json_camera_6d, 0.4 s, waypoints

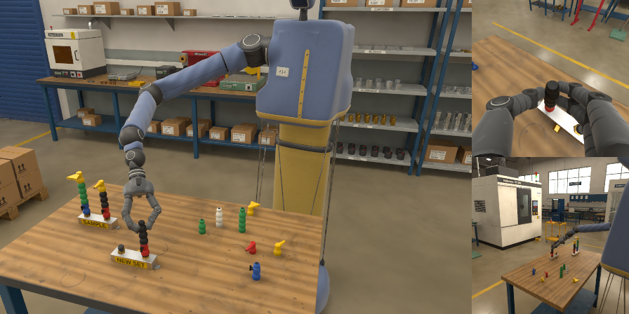R -326 240 1191, 22 89 -40, -96 11 -27, 17, tips 0 -20 175, 15 19 177, -15 21 177. Camera 867, 1 -92 -40
{"arm": {"position": [-0.326, 0.240, 1.191], "rotation": [0.192, -0.443, -0.876, -0.957, 0.114, -0.267], "gripper": 0.017, "thumb": [0.000, -0.020, 0.175], "index": [0.015, 0.019, 0.177], "middle": [-0.015, 0.021, 0.177]}}

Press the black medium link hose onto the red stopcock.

{"arm": {"position": [-0.325, 0.252, 1.195], "rotation": [0.192, -0.439, -0.878, -0.957, 0.115, -0.267], "gripper": 0.003, "thumb": [0.000, 0.018, 0.154], "index": [0.015, -0.010, 0.164], "middle": [-0.015, -0.012, 0.161]}}
